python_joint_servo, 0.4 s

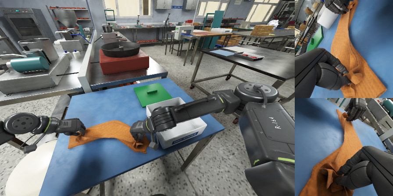R joints 94 41 -104 134 57 -49 47, 371 -6 817, 1 3 -100, 50 86 3, 0, tips 12 30 105, 18 42 106, 2 42 106, -10 38 102, -23 40 92. L joints 101 81 -111 118 111 -46 -54, 437 265 818, 18 1 -98, -24 97 -4, 0, tips 13 -35 104, 16 -48 105, 2 -41 107, -10 -38 102, -23 -40 92. Torso joints 578. Base. Camera 137 -13 1258, 76 -12 -64, -16 -99 0
right.servo_j([1.636, 0.708, -1.820, 2.346, 0.986, -0.861, 0.814])
right.gripper.move(0.000)
right.move_thumb(0.012, 0.030, 0.105)
right.move_index(0.018, 0.042, 0.106)
right.move_middle(0.002, 0.042, 0.106)
right.move_ring(-0.010, 0.038, 0.102)
right.move_little(-0.023, 0.040, 0.092)
left.servo_j([1.771, 1.415, -1.945, 2.060, 1.930, -0.797, -0.946])
left.gripper.move(0.000)
left.move_thumb(0.013, -0.035, 0.104)
left.move_index(0.016, -0.048, 0.105)
left.move_middle(0.002, -0.041, 0.107)
left.move_ring(-0.010, -0.038, 0.102)
left.move_little(-0.023, -0.040, 0.092)
torso.move(0.578)
base.move(0.000, 0.000, 0.000)

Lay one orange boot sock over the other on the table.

right.servo_j([1.665, 0.687, -1.812, 2.440, 0.879, -1.002, 0.893])
right.gripper.move(0.057)
right.move_thumb(0.013, -0.002, 0.104)
right.move_index(0.018, 0.078, 0.106)
right.move_middle(0.004, 0.082, 0.106)
right.move_ring(-0.011, 0.081, 0.102)
right.move_little(-0.025, 0.079, 0.090)
left.servo_j([1.860, 1.454, -1.827, 1.976, 2.079, -1.024, -0.991])
left.gripper.move(0.042)
left.move_thumb(0.013, -0.005, 0.105)
left.move_index(0.019, -0.071, 0.106)
left.move_middle(0.003, -0.071, 0.106)
left.move_ring(-0.012, -0.071, 0.104)
left.move_little(-0.025, -0.071, 0.093)
